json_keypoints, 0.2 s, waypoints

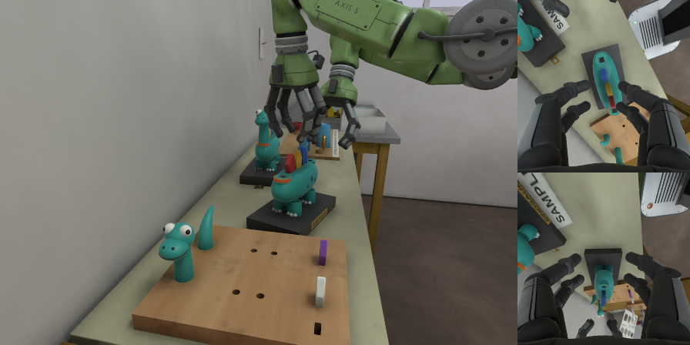R 506 -26 113, 4 38 -92, -99 11 0, 64, tips 18 -40 146, 18 40 147, -18 40 147, -18 -40 146. L 535 133 162, -5 -13 -99, -93 37 0, 39, tips 18 28 146, 18 -27 146, -18 -29 146, -18 28 147. Base. Camera 317 756 299, 41 -85 -33, -90 -44 1
{"right": {"points": [501.4, -71.9, 223.8, 547.8, -30.6, 112.9, 464.4, -21.8, 113.0], "thumb": [18.4, -39.9, 146.4], "index": [18.4, 39.9, 146.8], "middle": [-18.4, 39.9, 146.8], "ring": [-18.4, -39.7, 146.5]}, "left": {"points": [540.7, 149.3, 280.9, 507.2, 144.2, 162.1, 562.0, 122.2, 162.3], "thumb": [18.3, 27.9, 146.5], "index": [18.4, -27.2, 146.3], "middle": [-18.4, -28.5, 146.2], "ring": [-18.4, 27.9, 146.7]}, "base": [0.0, 0.0, 0.000]}

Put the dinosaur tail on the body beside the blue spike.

{"right": {"points": [502.2, -71.4, 223.3, 548.5, -30.2, 112.4, 465.6, -21.4, 112.4], "thumb": [18.4, -40.1, 146.4], "index": [18.4, 39.8, 146.9], "middle": [-18.4, 39.8, 146.9], "ring": [-18.4, -40.0, 146.5]}, "left": {"points": [555.7, 174.5, 276.4, 522.5, 182.2, 157.4, 569.2, 143.8, 157.3], "thumb": [18.3, 27.9, 146.3], "index": [18.4, -27.8, 146.2], "middle": [-18.4, -29.4, 145.9], "ring": [-18.4, 29.5, 146.5]}}
